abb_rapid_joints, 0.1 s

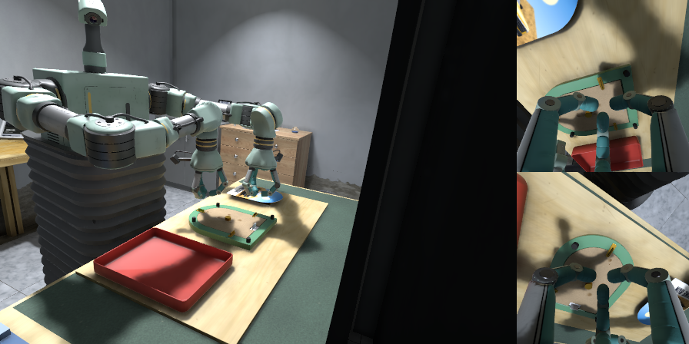R joints 82 2 -83 97 -135 116 139, 413 96 90, -1 6 -100, -13 99 6, 18, tips 0 -19 133, 14 8 132, -13 8 132. L joints 82 38 -78 94 -132 115 39, 534 192 98, 0 -8 -100, 93 37 -2, 17, tips 0 19 132, 13 -8 132, -13 -8 132. Torso joints 335. Base. Camera 984 -553 443, -50 82 -30, 84 54 8
T_ROB_R: MoveAbsJ [82.3,1.6,-82.8,97.4,-135.3,115.6,138.7], vmax, fine, tool0;
T_ROB_R: g_MoveTo 17.7;
T_ROB_R: Set_thumb [0.0,-19.0,132.5];
T_ROB_R: Set_index [13.8,7.6,132.4];
T_ROB_R: Set_middle [-13.4,8.1,132.4];
T_ROB_L: MoveAbsJ [82.2,37.9,-78.1,93.9,-131.6,114.6,38.8], vmax, fine, tool0;
T_ROB_L: g_MoveTo 17.2;
T_ROB_L: Set_thumb [0.0,19.0,132.5];
T_ROB_L: Set_index [13.3,-7.7,132.4];
T_ROB_L: Set_middle [-13.3,-7.7,132.4];
Set_torso [334.6];
Set_base [0.0,0.0,0.0];

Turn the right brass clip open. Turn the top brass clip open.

T_ROB_R: MoveAbsJ [81.6,-1.4,-85.7,98.5,-136.9,117.2,142.1], vmax, fine, tool0;
T_ROB_R: g_MoveTo 13.8;
T_ROB_R: Set_thumb [0.0,-16.4,132.0];
T_ROB_R: Set_index [11.9,6.6,130.9];
T_ROB_R: Set_middle [-12.3,6.9,131.8];
T_ROB_L: MoveAbsJ [83.0,36.5,-83.0,94.5,-132.4,113.5,29.6], vmax, fine, tool0;
T_ROB_L: g_MoveTo 15.7;
T_ROB_L: Set_thumb [0.0,16.3,132.0];
T_ROB_L: Set_index [13.6,-8.6,132.8];
T_ROB_L: Set_middle [-14.1,-8.1,132.8];
Set_base [0.1,-0.1,0.0];
